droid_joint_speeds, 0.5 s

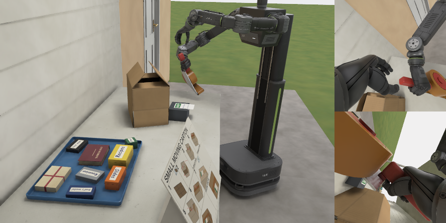R joints 44 37 -60 81 128 -37 -149, 587 -52 228, 74 52 -42, -53 84 11, 0, tips 30 50 88, 16 27 65, 5 25 64, -7 22 63, -18 25 64. L joints 93 15 -86 79 87 -58 1, 573 -76 394, 5 3 -100, -46 89 0, 36, tips 12 -15 104, 17 -64 105, 4 -64 105, -10 -64 102, -23 -66 91. Torso joints 830. Base. Camera 1393 1665 746, -35 -85 -40, -93 38 1

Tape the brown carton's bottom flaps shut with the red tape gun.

[0.09, 0.10, -0.09, 0.04, -0.11, 0.13, 0.20, 1.00, 0.000, 0.000, 0.000, 0.000, 0.000, 0.000, 0.000, 0.000, 0.000, 0.000, 0.000, 0.000, -0.001, 0.000, 0.000, 0.00, -0.02, -0.01, 0.00, -0.04, 0.02, 0.07, 0.19, 0.000, 0.035, 0.000, -0.001, -0.033, -0.001, 0.000, -0.033, 0.001, 0.000, -0.034, 0.000, 0.000, -0.026, -0.002, 0.000, 0.000, 0.000, 0.000]
